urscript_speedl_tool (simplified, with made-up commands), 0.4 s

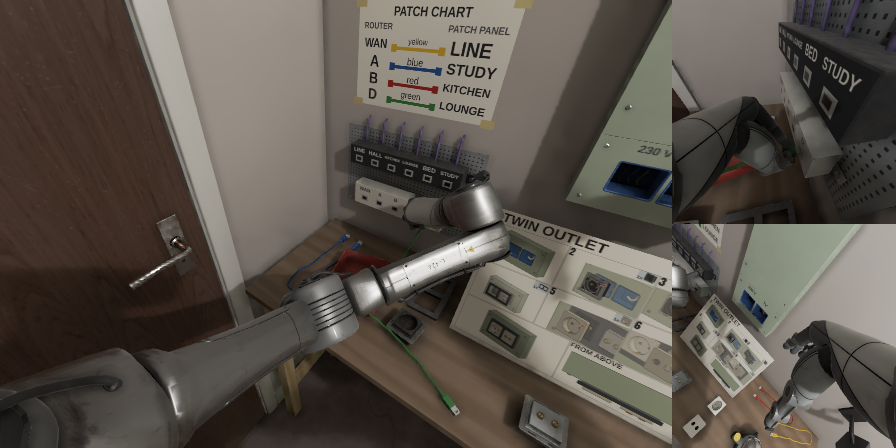R 581 102 127, 0 100 0, 32 0 95, 104, tips 9 -10 133, 25 112 135, 7 113 135, -11 113 131. L 229 463 623, 31 82 48, 86 -3 -50, 1, tips 17 -38 134, 18 -61 135, 7 -49 67, -11 -47 60. Base. Head 19 37. Camera 1430, 0 60 80, 100 0 0

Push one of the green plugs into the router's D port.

right: speedl(in_tool([0.000, -0.001, 0.000, 0.00, 0.00, 0.00]), a=5)
right: rq_move(0)
right: set_thumb([0.000, 0.000, 0.000])
right: set_index([0.000, 0.000, 0.000])
right: set_middle([0.000, 0.000, 0.000])
right: set_ring([0.000, 0.000, 0.000])
left: speedl(in_tool([0.018, 0.002, 0.011, 0.00, 0.00, 0.00]), a=5)
left: rq_move(254)
left: set_thumb([0.000, 0.000, 0.000])
left: set_index([0.000, 0.000, 0.000])
left: set_middle([0.000, 0.000, 0.000])
left: set_ring([0.000, 0.000, 0.000])
set_base([0.000, 0.000, 0.000])
set_head([0.00, 0.00])
